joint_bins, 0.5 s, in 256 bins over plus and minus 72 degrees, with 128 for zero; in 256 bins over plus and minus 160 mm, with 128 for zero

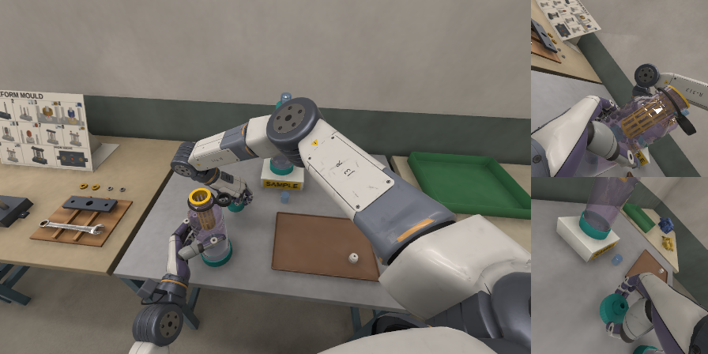R joints 90 5 -126 57 -83 95 -21, 599 -146 64, 0 0 -100, -33 -94 -1, 50, tips 15 15 124, 24 80 126, 6 79 125, -10 42 56, -22 42 51. L joints -8 7 -27 110 34 -10 59, 485 -39 136, 34 -94 3, -94 -34 -1, 77, tips 16 3 126, 21 -90 127, 5 -90 126, -12 -90 122, -27 -90 109. Torso joints 717. Base. Head -25 44. Camera 124 -35 632, 65 -30 -69, -42 -91 0

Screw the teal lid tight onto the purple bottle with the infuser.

149 138 131 163 118 127 113 94 128 128 128 128 128 128 128 128 128 128 128 128 128 128 128 128 128 128 128 128 128 128 165 128 128 128 128 128 128 128 128 128 128 128 128 128 129 128 128 128 128 128 128 128
